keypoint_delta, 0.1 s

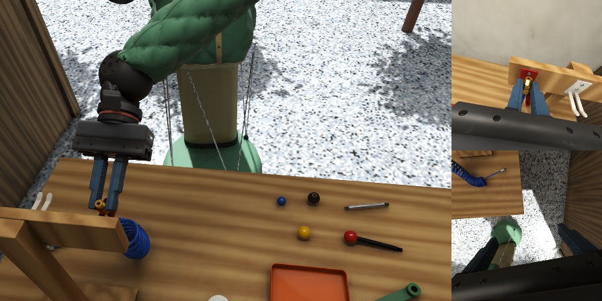R -541 293 612, 0 100 0, -100 0 -5, 110. L -186 436 295, -10 46 -88, -99 0 11, 15. Camera 787, 0 74 68, 100 0 0

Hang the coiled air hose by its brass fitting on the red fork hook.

R499500500 L498505495515499497486499500
